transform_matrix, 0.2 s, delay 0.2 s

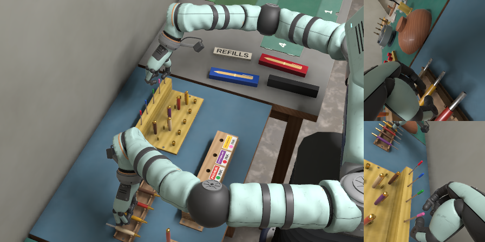R 621 -142 967, -1 0 -100, 62 79 0, 8, tips 15 25 90, 15 54 92, 5 36 62. L 589 250 881, -22 -2 -98, -14 -99 5, 6, tips 15 -26 90, 15 -53 91, 5 -36 62. Base. Camera 319 777 1999, 15 -60 -78, -97 -24 0
right matrix: -0.788 0.616 -0.007 0.621 0.616 0.788 0.001 -0.142 0.006 -0.004 -1.000 0.967; gripper: 0.008; thumb: 0.015 0.025 0.090; index: 0.015 0.054 0.092; middle: 0.005 0.036 0.062
left matrix: 0.966 -0.140 -0.218 0.589 -0.147 -0.989 -0.018 0.250 -0.213 0.049 -0.976 0.881; gripper: 0.006; thumb: 0.015 -0.026 0.090; index: 0.015 -0.053 0.091; middle: 0.005 -0.036 0.062
base: 0.000 0.000 0.000

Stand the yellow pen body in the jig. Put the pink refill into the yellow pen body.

right matrix: -0.788 0.616 -0.007 0.621 0.616 0.788 0.000 -0.141 0.006 -0.004 -1.000 0.964; thumb: 0.015 0.025 0.091; middle: 0.005 0.037 0.062
left matrix: 0.966 -0.141 -0.215 0.591 -0.149 -0.989 -0.019 0.249 -0.210 0.050 -0.976 0.876; index: 0.015 -0.052 0.092; middle: 0.005 -0.037 0.062
